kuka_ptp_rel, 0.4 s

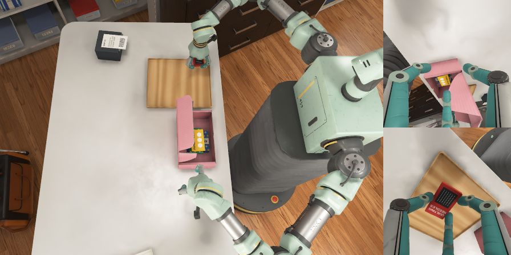R joints 87 63 -99 107 -123 95 98, 453 -362 958, 0 0 -100, -12 99 0, 47, tips 0 -38 147, 23 18 145, -21 17 144. L joints 78 51 -74 105 -116 96 43, 498 205 1028, 6 -33 -94, 94 33 -6, 72, tips 0 44 146, 38 -22 147, -39 -23 146. Torso joints 437. Base. Camera 605 391 2100, -9 -35 -93, -100 5 8

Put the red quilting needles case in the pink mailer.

R: PTP_REL {A1 3.57, A2 -4.73, A3 -1.79, A4 17.65, A5 -2.96, A6 1.82, A7 -15.79}
R: GRIP(32.1)
R: SET_index({index_x -0.2, index_y -1.1, index_z -0.6})
L: PTP_REL {A1 0.00, A2 -0.05, A3 -0.02, A4 -0.13, A5 0.01, A6 0.00, A7 -0.08}
